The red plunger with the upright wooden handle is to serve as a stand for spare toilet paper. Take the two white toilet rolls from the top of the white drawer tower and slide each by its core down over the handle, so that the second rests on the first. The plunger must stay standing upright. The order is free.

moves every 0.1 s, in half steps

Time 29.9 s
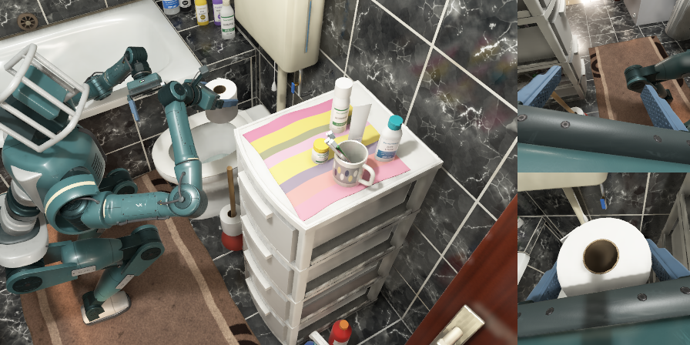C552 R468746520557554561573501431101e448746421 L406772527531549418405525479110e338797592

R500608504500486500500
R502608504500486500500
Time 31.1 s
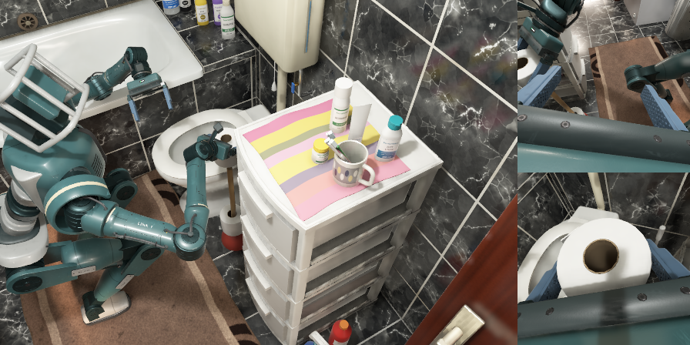C552 R468800522540554574588501452101e447775407 L406772527531549418405525479110e338797592

hold
hold
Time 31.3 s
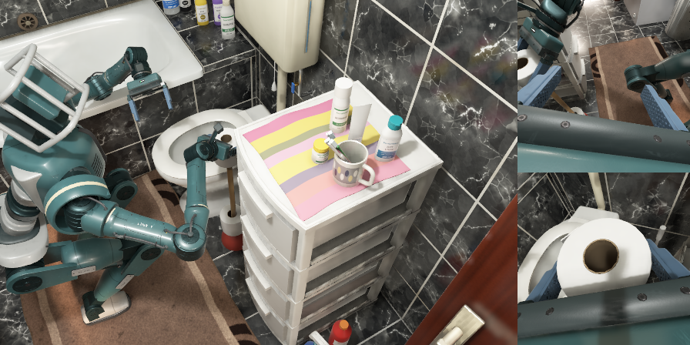C552 R468800522540554574588501452101e447775407 L406772527531549418405525479110e338797592

R500516500
R502534500
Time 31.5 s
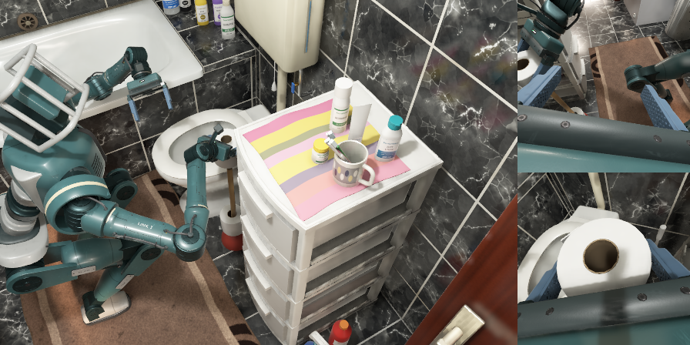C552 R468801522540554574588501452101e447776407 L406772527531549418405525479110e338797592

R502548498
R502550498
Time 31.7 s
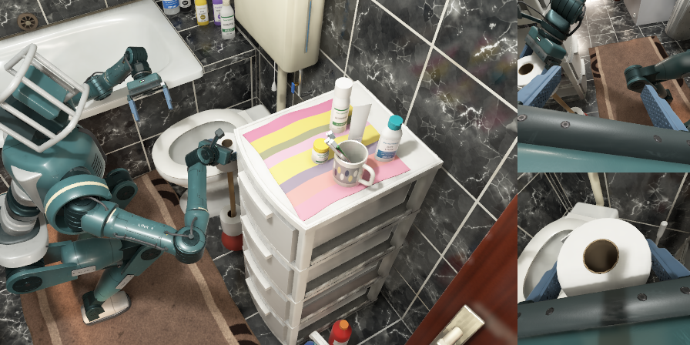C552 R468807522540554574588501452101e446778407 L406772527531549418405525479110e338797592

R500550498
R500548498e494520500
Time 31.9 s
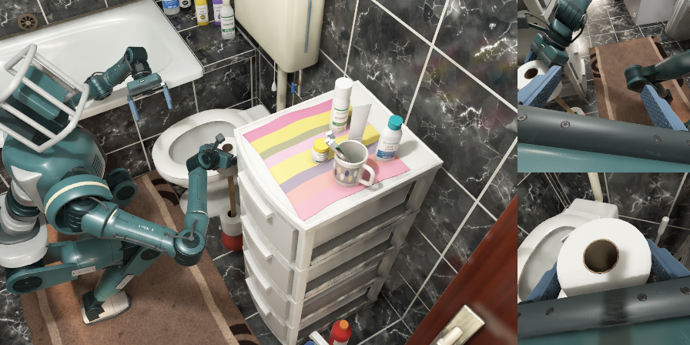C552 R468813521540554574588501452101e445781407 L406772527531549418405525479110e338797592

R500544500e496514500
R500546500
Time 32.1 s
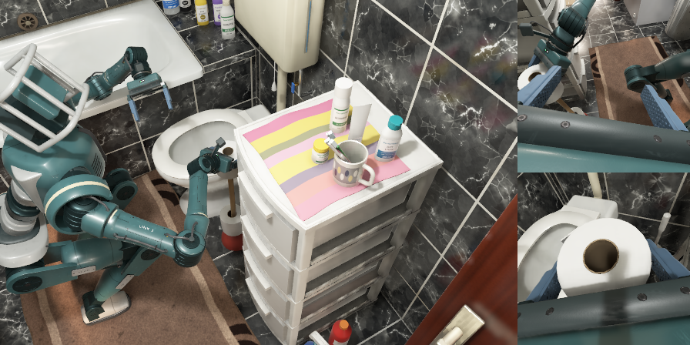C552 R469817521540554574588500452101e445783407 L406772527531549418405525479110e338797592

R498556500
R500568500
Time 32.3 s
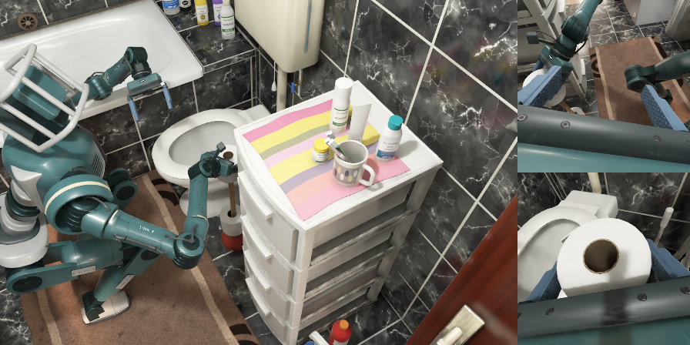C552 R468824521540554574588501452101e444786407 L406772527531549418405525479110e338797592

R500578500
R500586500
